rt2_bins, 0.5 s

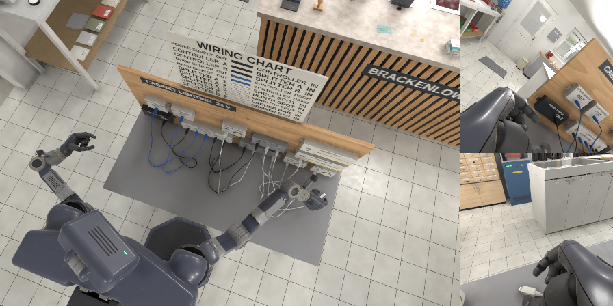R 544 -653 54, 53 -36 -77, -56 -83 0, 19, tips 15 24 124, 15 71 125, 6 44 74, -10 40 66, -22 39 60. L 399 440 181, 34 -93 -15, -94 -35 0, 19, tips 15 -23 124, 15 -71 125, 6 -43 74, -10 -40 66, -21 -39 60. Base. Camera 181 -307 1402, 30 10 -95, 33 -94 0

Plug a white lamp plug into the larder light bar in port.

0 130 127 117 128 128 128 207 128 128 128 128 128 128 128 128 128 128 128 128 128 128 128 128 128 128 128 128 128 206 128 128 128 128 128 128 128 128 128 128 128 128 128 128 128 128 128 128
